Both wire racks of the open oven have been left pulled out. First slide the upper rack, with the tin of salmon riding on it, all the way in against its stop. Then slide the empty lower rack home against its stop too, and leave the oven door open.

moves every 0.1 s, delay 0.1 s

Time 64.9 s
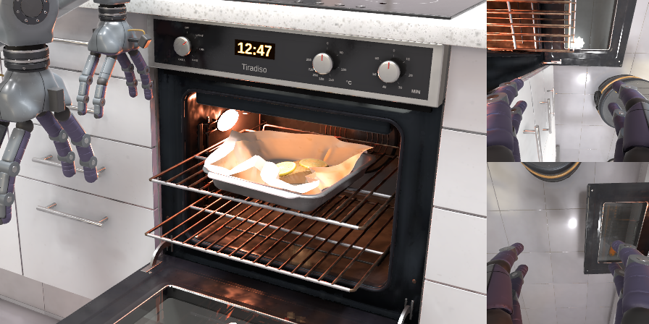C520 R426598489500600500549500587151t522413676i522587676m478587676r478413676e326548448 L431604631500600500450500413151t522588676i522412676m478412676r478588676e339582669

hold
R500503500 L500502500
R500510500e500509500 L500509500e500509500
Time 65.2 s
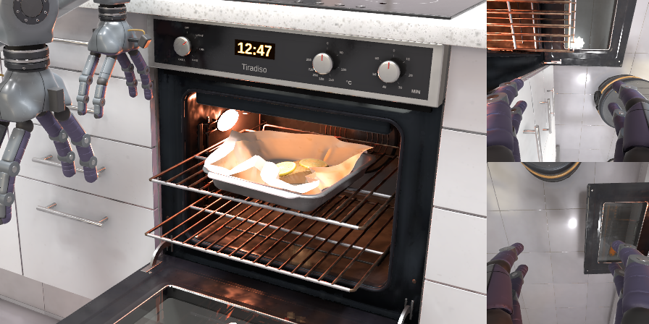C520 R426599489500600500549500587151t522413676i522587676m478587676r478413676e326548448 L431604631500600500450500413151t522588676i522412676m478412676r478588676e339582669

R500518500e500518500 L500518500e500518500
R500523500e500522499 L500524500e499522500
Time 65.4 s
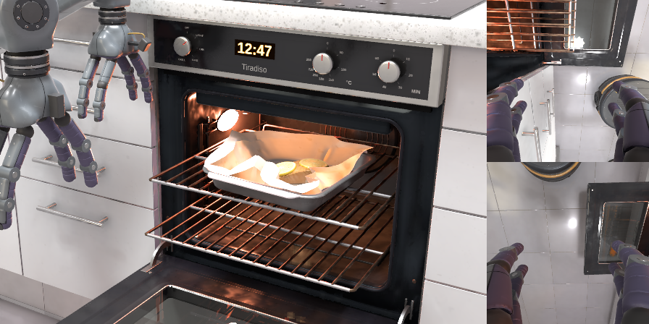C520 R426602489500600500549500587151t522413676i522587676m478587676r478413676e326550448 L431607631500600500450500413151t522588676i522412676m478412676r478588676e339584669

R500521500e500520499 L500522500e499520500
R499519499e500519500 L499518500e500518500
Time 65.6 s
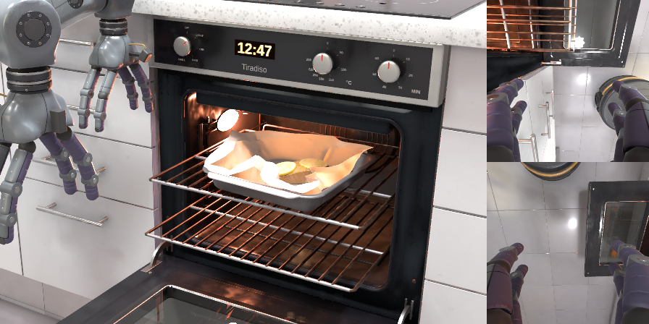C520 R426606489500600500549500587151t522413676i522587676m478587676r478413676e326555448 L431611631500600500450500413151t522588676i522412676m478412676r478588676e339589669

R499517499e500519500 L499516499e501519500
R500512500e500516502 L500512499e502517499
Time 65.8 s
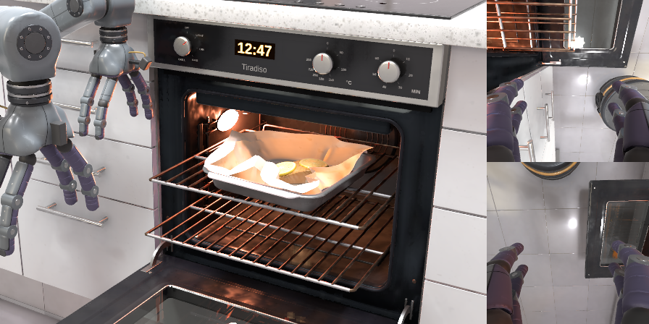C520 R425611489500600500549500587151t522413676i522587676m478587676r478413676e326559448 L431617631500600500450500413151t522588676i522412676m478412676r478588676e339593669

hold
L500500500
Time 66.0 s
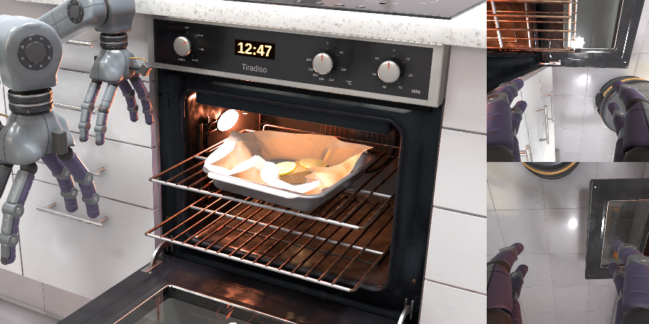C520 R426614489500600500549500587151t522413676i522587676m478587676r478413676e326563448 L431619631500600500450500413151t522588676i522412676m478412676r478588676e339597669

hold
hold
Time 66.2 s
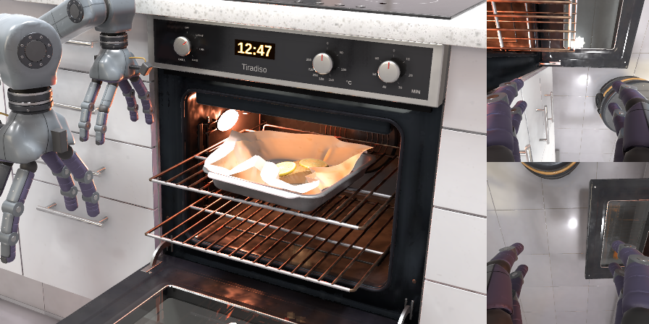C520 R426613489500600500549500587151t522413676i522587676m478587676r478413676e326563449 L431618631500600500450500413151t522588676i522412676m478412676r478588676e339597669

hold
L500501493502500499500t500494500i500506500m500506500r500494500
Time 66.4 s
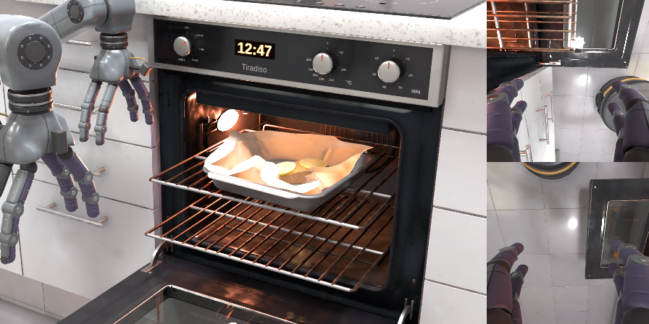C520 R426613489500600500549500587151t522413676i522587676m478587676r478413676e326563448 L431619631500600500450500413151t522588676i522412676m478412676r478588676e339597669

L500501484504500498500t500488500i500512500m500512500r500488500
L502502468508500496500t500489500i500512500m500512500r500488500
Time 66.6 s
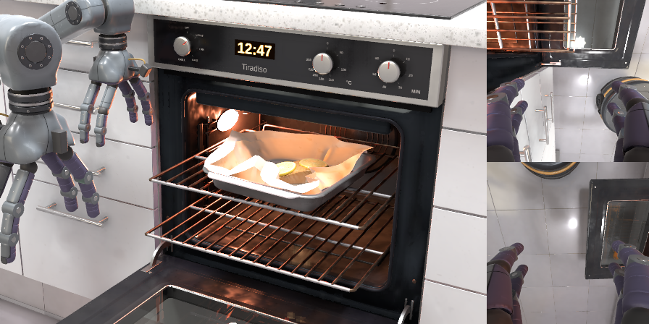C520 R426613489500600500549500587151t522413676i522587676m478587676r478413676e326563448 L431619629501600502450502413148t522584676i522416676m478416676r478584676e340597669

L503504455512500494500t500491500i500511500m500511500r500489500
L504505448514500492500t500494500i500511500m500511500r500489500
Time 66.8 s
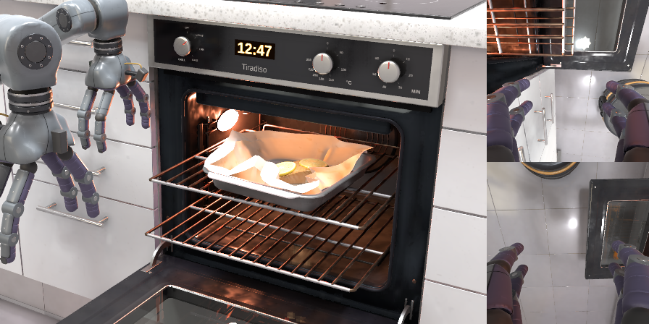C520 R426613489500600500549500587151t522413676i522587676m478587676r478413676e326563448 L431620621505599509451510414132t522576676i522425676m478425676r478575676e342596668

L506507446514500492500t500495500i500511500m500511500r500489500
L508510447514500492500t500495500i500511500m500511500r500489500
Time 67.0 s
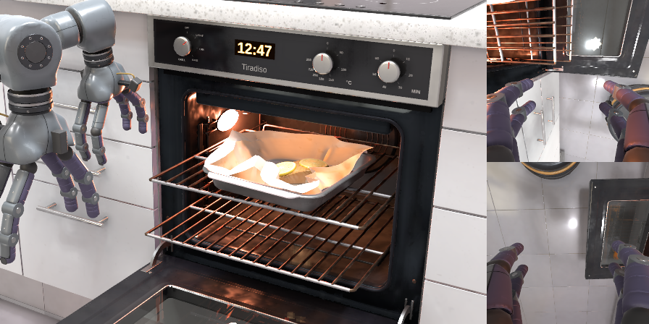C520 R426613489500600500550500587151t522413676i522587676m478587676r478413676e326563449 L432621610511597520452523415121t522571676i522432676m478432676r478568676e347592666

L510514449514501492500t500493500i500511500m500511500r500489500
L513519454513501493500t500492500i500511500m500511500r500489500e536466473
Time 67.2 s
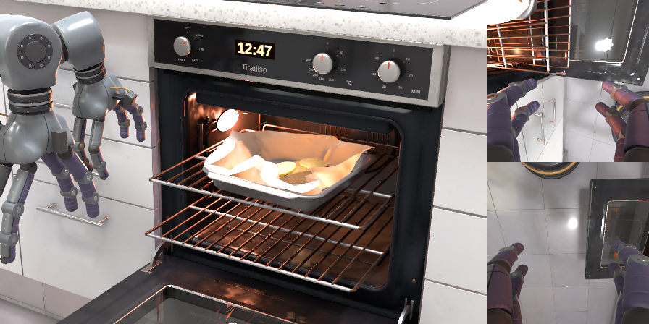C520 R426613489500600500549500587151t522413676i522587676m478587676r478413676e326563449 L434623601516595528454532418113t522569676i522437676m478437676r478563676e354586662

L518524462513500493500t500491500i500511500m500511500r500489500e536460468
L525531477514500492500t500491500i500512500m500512500r500488500e531460467
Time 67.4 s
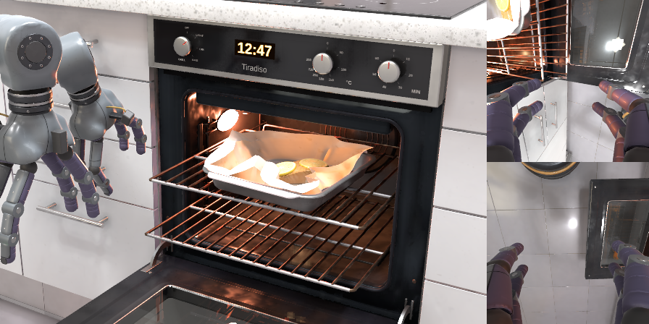C520 R426613489500600500549500587151t522413676i522587676m478587676r478413676e326563448 L437628589522589540456546423099t522563676i522445676m478445676r478555676e363579656

L528538493513500492500t500491500i500512500m500512500r500488500e525467467
R500500500 L528538511513500492500t500491500i500512500m500512500r500488500e517476474
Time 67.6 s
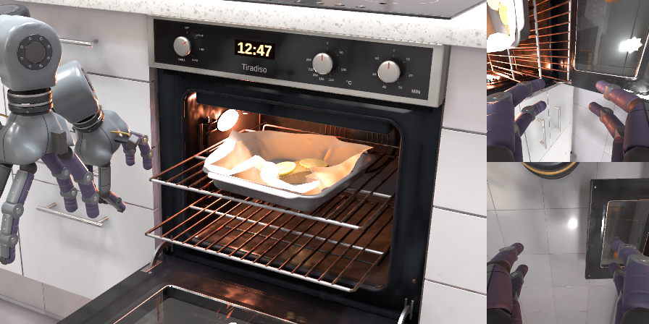C520 R426613489500600500550500587151t522413676i522587676m478587676r478413676e326563448 L443635585527582550459557429086t522557676i522452676m478452676r478548676e370569648

L526535524513501492500t500491500i500512500m500512500r500488500e513486479
L523531530512501493500t500489500i500512500m500512500r500488500e509496487
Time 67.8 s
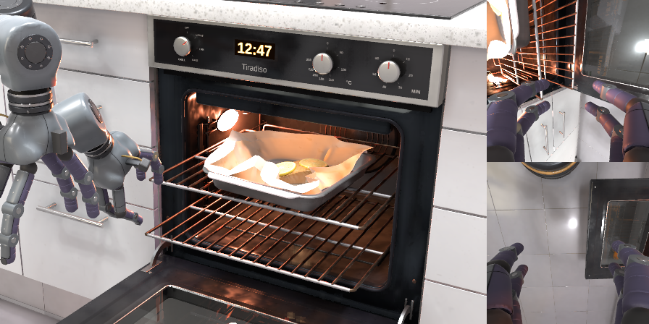C520 R426614489500600500549500587151t522413676i522587676m478587676r478413676e326563448 L449643589532574559464567435073t522551676i522459676m478459676r478541676e374563640

L519526530511501493500t500488500i500512500m500512500r500488500
R500500500 L513517522508501495500t500488500i500506500m500506500r500494500
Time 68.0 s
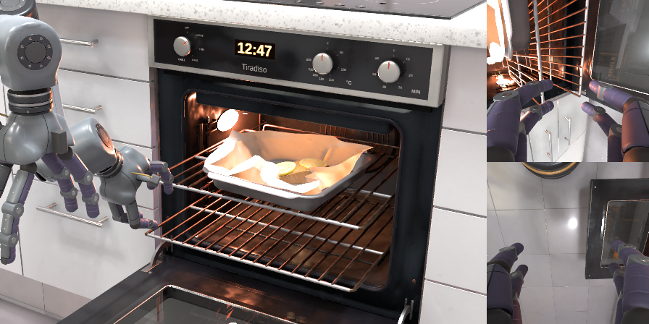C520 R426613489500600500549500587151t522413676i522587676m478587676r478413676e326563448 L454649595536567565467574442059t522544676i522466676m478466676r478534676e377562637

L506509513504500498500t500487500i500506500m500506500r500494500
L502503506501500499500t500487500
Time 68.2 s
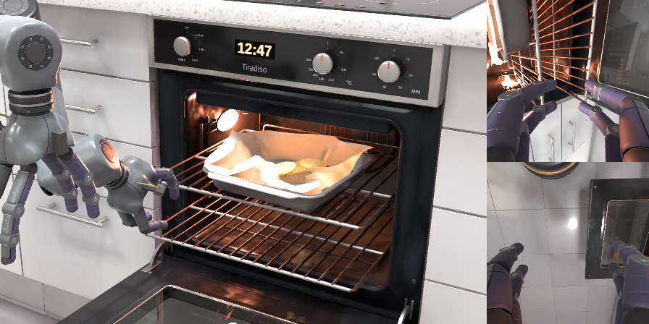C520 R426614489500600500549500587151t522413676i522587676m478587676r478413676e326563448 L457653599538562568469578446046t522536676i522471676m478471676r478529676e378562635

Lt500495499i500510498m500510498r500490498
Lt500497500i500501500m500501500r500499500
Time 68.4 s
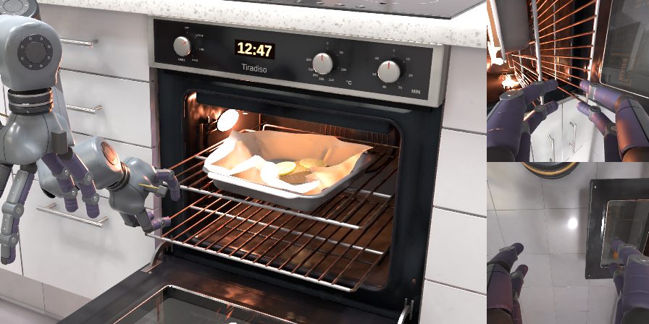C520 R426613489500600500549500587151t522413676i522587676m478587676r478413676e326563449 L457653600538562569470579446038t522530676i522473676m478473676r478527676e378563635

Lt500498500
L500499501
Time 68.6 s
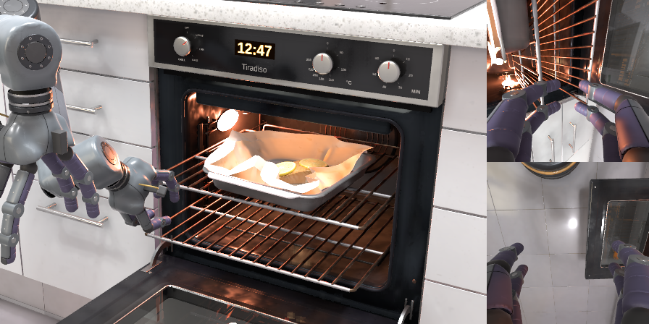C520 R426613489500600500549500587151t522413676i522587676m478587676r478413676e326563449 L457653600539562568470579446032t522528676i522477676m478477676r478523676e378563635

L502499504
L504500507
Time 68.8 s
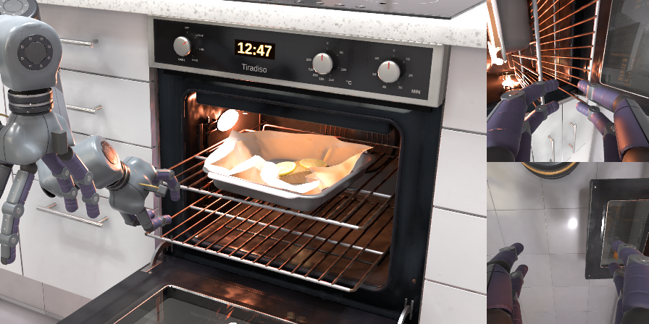C520 R426613489500600500549500587151t522413676i522587676m478587676r478413676e326563449 L457653600539562568470579446032t522526676i522475676m478475676r478525676e378563635

L506501511
L507500513
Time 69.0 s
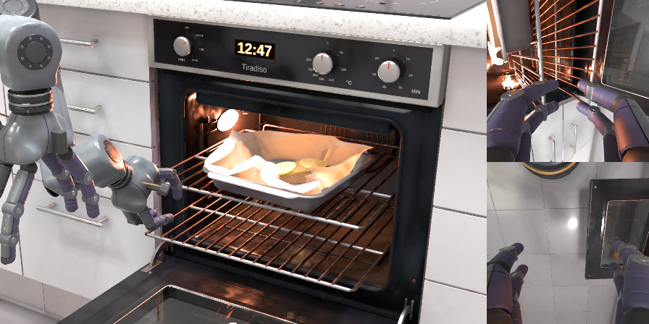C520 R426613489500600500549500587151t522413676i522587676m478587676r478413676e326563449 L459653602539562568470579446032t522526676i522474676m478474676r478526676e378563636

L506499512
L506499511
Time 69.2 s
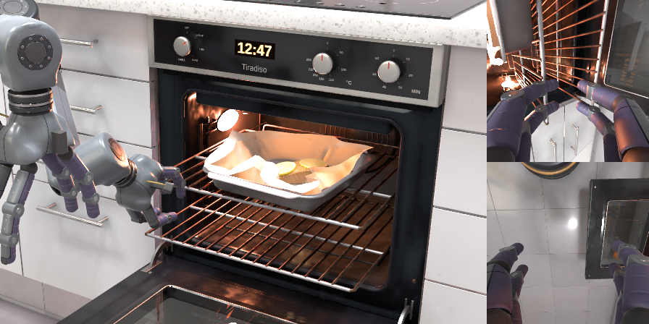C520 R426613489500600500549500587151t522413676i522587676m478587676r478413676e326563449 L460653605539562568469578446031t522526676i522476676m478476676r478526676e377564637

L508500516
L511500521
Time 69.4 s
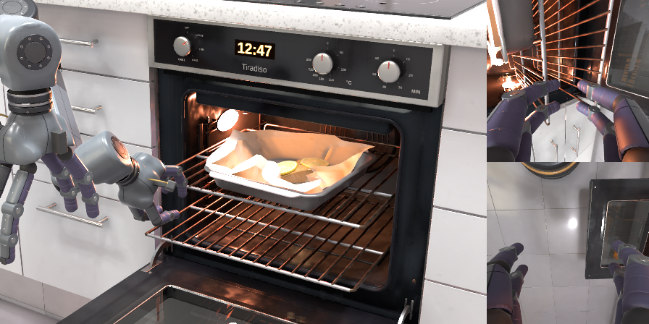C520 R425613489500600500550500587151t522413676i522587676m478587676r478413676e326563449 L461653607539562568470579446029t522526676i522477675m478477675r478526676e376564638

L515500529i500496501m500496501
R500500500 L519500537
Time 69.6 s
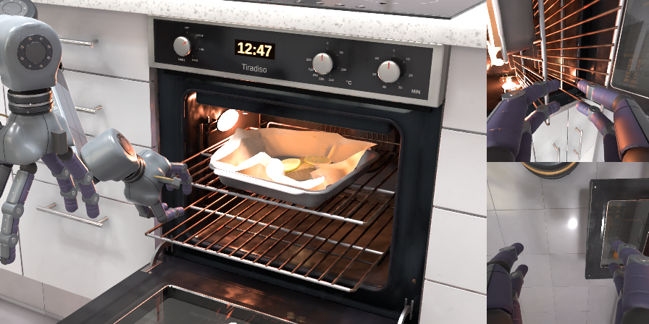C520 R426613489500600500549500587151t522413676i522587676m478587676r478413676e326563449 L464653612539562569470579446029t522526676i522477675m478477675r478526676e375565640

L522500542i500495501m500495501
L522500544i500494501m500494501
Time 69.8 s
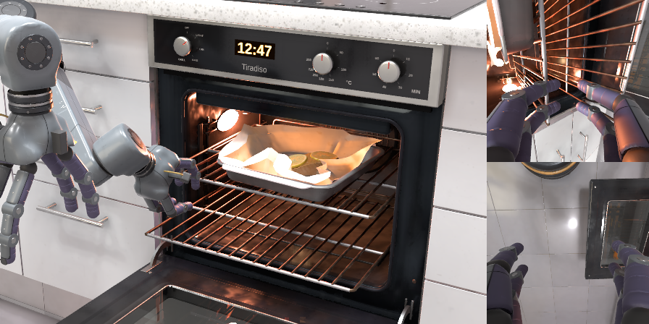C520 R426613489500600500549500587151t522413676i522587676m478587676r478413676e326563449 L469653620539562568469579446029t522526676i522477675m478477675r478526676e373567643

L522500543
L521500542i500494502m500494502
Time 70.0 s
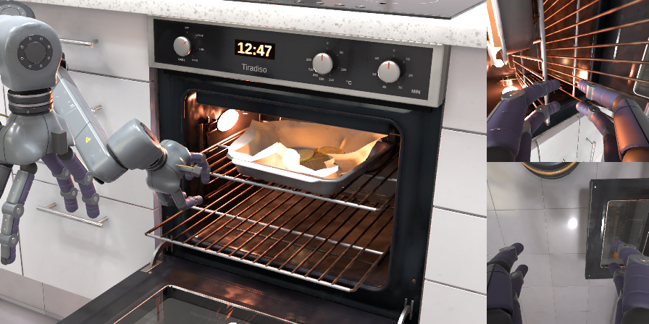C520 R426614489500600500549500587151t522413676i522587676m478587676r478413676e326563449 L474653629538562568469578446030t522526676i522476675m478476675r478526676e371569646

L519500537i500494502m500494502
L515499530
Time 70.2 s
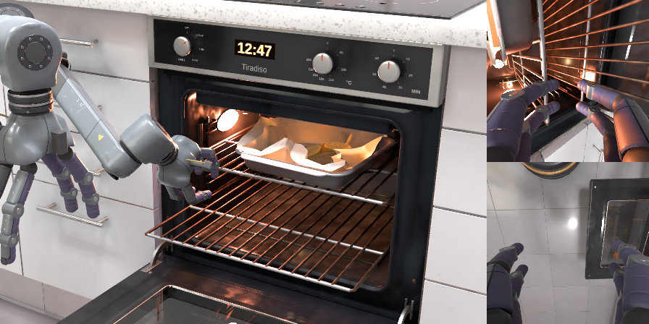C520 R426614489500600500549500587151t522413676i522587676m478587676r478413676e326563448 L479653637538562568469578446031t522526676i522475676m478475676r478526676e370570648

L511499522m500495501
L507499516i500495501
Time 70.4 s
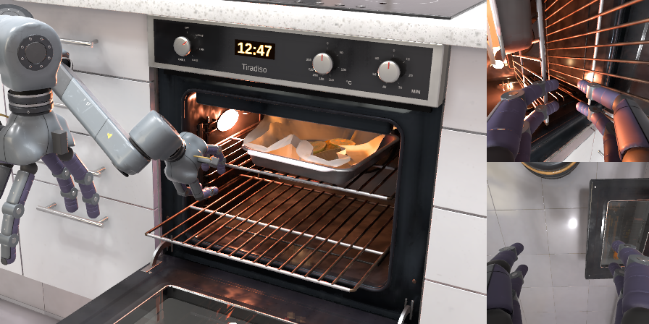C520 R426614489500600500549500587151t522413676i522587676m478587676r478413676e326563448 L481653642538562568469578446032t522526676i522475676m478475676r478526676e370571648

L505499511
L505500510
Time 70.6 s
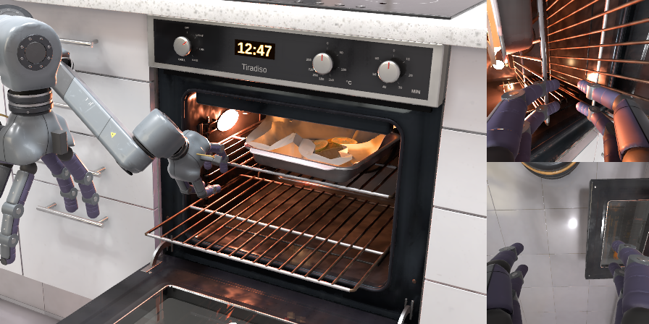C520 R426613489500600500550500587151t522413676i522587676m478587676r478413676e326563448 L483653645539562568469579446029t522526676i522477675m478477675r478526676e370572649

L505501509i500491503m500491503
L504502508500500500500i500488503m500488503
